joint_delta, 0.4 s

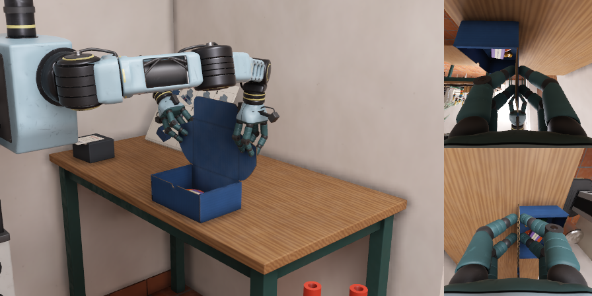R joints 95 25 -105 60 -75 79 31, 598 -166 189, -1 8 -100, -100 -3 1, 1, tips 19 -7 131, 19 10 132, -19 9 131, -19 -9 131. L joints 69 36 -72 62 116 -70 -164, 588 123 174, 1 -71 -71, 100 3 -1, 0, tips 19 7 132, 19 -9 132, -19 -9 132, -19 8 132. Torso joints 752. Base. Camera -407 -1219 611, 63 73 -28, 76 -65 0

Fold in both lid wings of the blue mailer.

R500500500501500500500499t500522486i500466477m500468478r500531479 L500501500502500501501500t500475484i500535475m500534476r500465474 B500500500
